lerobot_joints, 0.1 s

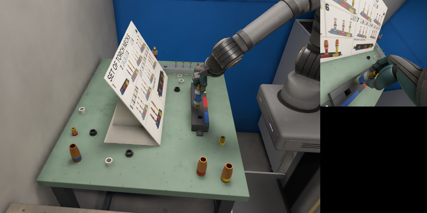R joints -50 12 -28 114 -36 62 113, 431 54 139, 0 -1 -100, 33 -94 1, 18, tips 12 23 104, 20 55 105, 4 52 105. Torso joints 568. Base. Camera 514 737 627, 6 -76 -64, -100 -7 0
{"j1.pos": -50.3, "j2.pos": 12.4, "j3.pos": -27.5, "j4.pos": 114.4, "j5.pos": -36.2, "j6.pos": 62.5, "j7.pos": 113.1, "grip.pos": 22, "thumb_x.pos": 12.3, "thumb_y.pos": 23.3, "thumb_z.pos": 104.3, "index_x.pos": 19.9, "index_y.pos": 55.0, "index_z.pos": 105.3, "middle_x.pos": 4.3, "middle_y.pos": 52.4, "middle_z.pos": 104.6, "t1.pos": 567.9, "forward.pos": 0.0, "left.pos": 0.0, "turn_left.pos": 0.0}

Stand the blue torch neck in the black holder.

{"j1.pos": -52.7, "j2.pos": 13.6, "j3.pos": -25.5, "j4.pos": 114.1, "j5.pos": -34.8, "j6.pos": 64.2, "j7.pos": 116.5, "grip.pos": 4, "thumb_x.pos": 14.4, "thumb_y.pos": 39.7, "thumb_z.pos": 99.1, "index_x.pos": 18.4, "index_y.pos": 45.1, "index_z.pos": 102.4, "middle_x.pos": 4.5, "middle_y.pos": 46.0, "middle_z.pos": 101.6, "t1.pos": 568.0, "forward.pos": 0.0, "left.pos": -0.2, "turn_left.pos": 0.0}
